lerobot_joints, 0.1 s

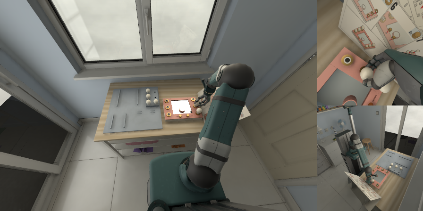R joints 27 40 96 44 71, 547 -202 841, 8 59 -80, -10 -79 -60, 31, tips 10 23 124, 24 68 125, 6 70 125. Torso joints 583. Base. Head -5 52. Camera 15 167 1528, 61 -6 -79, -9 -100 0
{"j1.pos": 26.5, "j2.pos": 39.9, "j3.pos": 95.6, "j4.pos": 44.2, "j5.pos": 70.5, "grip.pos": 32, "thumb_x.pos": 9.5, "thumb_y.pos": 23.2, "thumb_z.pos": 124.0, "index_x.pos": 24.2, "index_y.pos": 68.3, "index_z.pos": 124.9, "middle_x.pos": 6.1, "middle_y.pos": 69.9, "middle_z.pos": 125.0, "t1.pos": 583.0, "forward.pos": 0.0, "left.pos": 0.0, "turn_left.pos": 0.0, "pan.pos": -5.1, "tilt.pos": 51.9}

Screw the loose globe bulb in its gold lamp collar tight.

{"j1.pos": 26.3, "j2.pos": 39.0, "j3.pos": 97.3, "j4.pos": 43.8, "j5.pos": 84.2, "grip.pos": 16, "thumb_x.pos": 21.3, "thumb_y.pos": 56.2, "thumb_z.pos": 112.0, "index_x.pos": 22.1, "index_y.pos": 55.9, "index_z.pos": 121.1, "middle_x.pos": 5.6, "middle_y.pos": 54.1, "middle_z.pos": 119.0, "t1.pos": 583.0, "forward.pos": 0.0, "left.pos": 0.0, "turn_left.pos": 0.0, "pan.pos": -5.2, "tilt.pos": 51.9}
